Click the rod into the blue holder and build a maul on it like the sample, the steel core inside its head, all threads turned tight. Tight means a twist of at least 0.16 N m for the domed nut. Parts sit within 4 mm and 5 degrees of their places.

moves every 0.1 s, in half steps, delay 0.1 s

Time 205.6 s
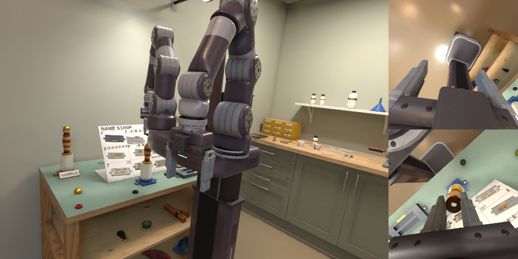C510 R447560524507596471403500477028e459445509 L500555379500600501418500557094e525444414

R501508498
R500508500
R500510500
R499510497
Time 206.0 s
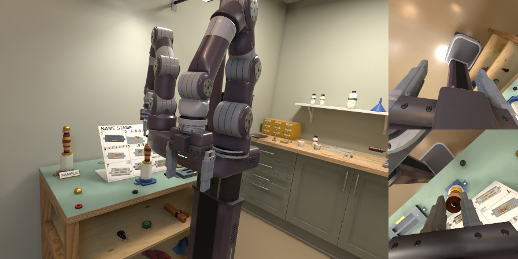C510 R447562524507595471403500477028e458446510 L500555379500600501418500557094e525444414

hold
R500502500
hold
hold
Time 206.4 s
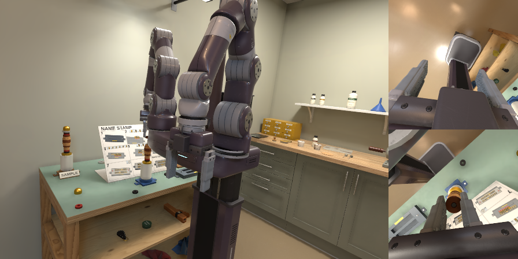C510 R447563523507595471403500477028e457447511 L500555379500600501418500557094e525444414

R501518498e490506524 Le500502500
R501538498
R500542500
R500532500500500500517
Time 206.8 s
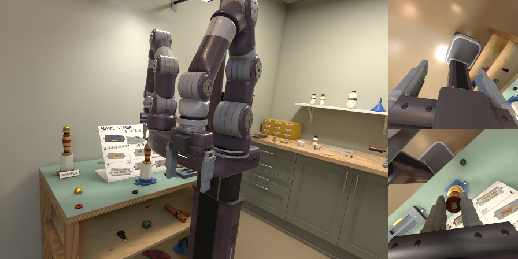C510 R447567523507595471403500477028e455448516 L500555379500600501418500557094e525444414

R501518498
R501504498502500501500
hold
R500496500
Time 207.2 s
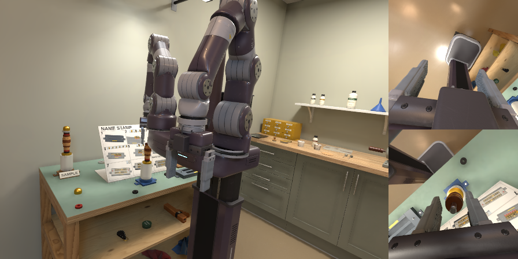C510 R447572524507595471403500477045e453451520 L500555379500600501418500557094e525444414

R498478504
R496456512
R487438516499498502500
R473434513499494502500
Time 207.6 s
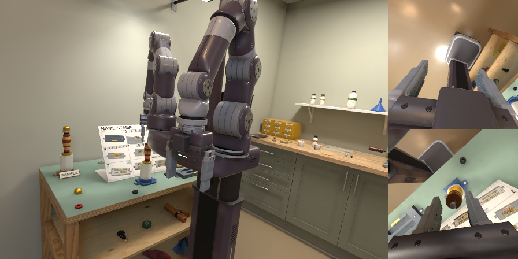C510 R447567525506596471403500477045e455448516 L500555379500600501418500557094e525444414

R444450495495484504500
R418474475493476505500
R412498453487472502500
R419516439484472501500
